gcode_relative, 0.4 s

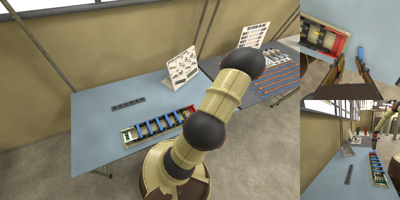R 199 -533 927, 0 1 -100, 18 -98 -1, 38. Base. Camera 32 142 1732, 48 -34 -81, -59 -81 0

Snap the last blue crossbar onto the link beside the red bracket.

G91 G1 X-15.5 Y-46.9 Z-13.9 A-0.4 B-0.1 C3.3 S38.0
